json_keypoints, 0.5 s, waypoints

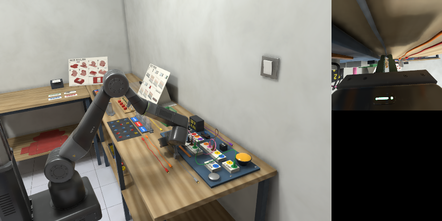R 587 18 815, 9 82 -57, -99 11 0, 10. Base. Camera 52 -1012 1483, 44 81 -38, 87 -49 -6
{"arm": {"points": [575.7, -80.0, 883.2, 601.6, 16.4, 815.0, 572.1, 19.7, 815.0]}, "base": [0.0, 0.0, 0.000]}

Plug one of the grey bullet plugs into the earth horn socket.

{"arm": {"points": [600.9, -68.3, 976.8, 601.8, -9.4, 871.8, 582.0, -12.6, 871.8]}, "base": [0.0, 0.1, 0.000]}
